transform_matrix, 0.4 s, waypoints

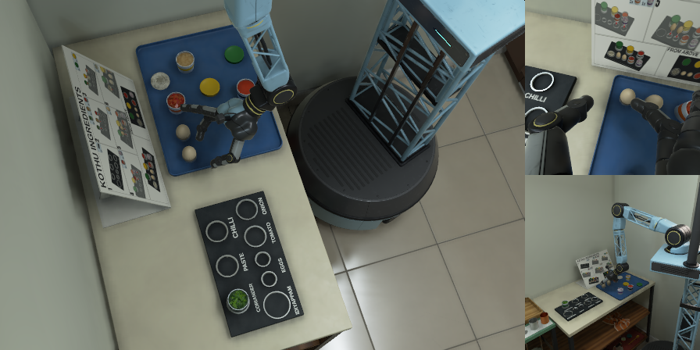R 670 -73 106, 69 -9 -72, -13 -99 0, 64, tips 0 -45 176, 30 126 155, 0 43 178, -30 126 156. Camera 1029 518 1702, -25 -26 -93, -81 59 6
matrix: 0.710 -0.133 0.692 0.670 -0.093 -0.991 -0.094 -0.073 0.698 0.003 -0.716 0.106; gripper: 0.064; thumb: 0.000 -0.045 0.176; index: 0.030 0.126 0.155; middle: 0.000 0.043 0.178; ring: -0.030 0.126 0.156

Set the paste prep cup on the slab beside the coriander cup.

matrix: 0.688 -0.285 0.668 0.611 -0.203 -0.959 -0.200 -0.208 0.697 0.002 -0.717 0.104; index: 0.030 0.126 0.156; middle: 0.000 0.042 0.178; ring: -0.030 0.128 0.154
